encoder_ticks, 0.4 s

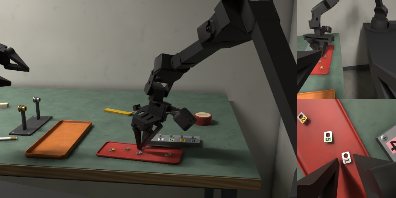R joints 41 36 79 13 53 133, 443 -92 20, 3 27 -96, 99 -16 -1, 19. L joints 30 -16 137 91 51 49, 278 160 225, 8 -94 -32, -96 1 -26, 66. Camera -342 -360 384, 92 29 -27, 31 -95 0
2511,2462,2951,2199,2654,3564,19,2394,1870,3603,3078,2623,2601,66

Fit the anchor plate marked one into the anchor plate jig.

2511,2466,2947,2199,2655,3565,19,2394,1870,3603,3078,2623,2601,66
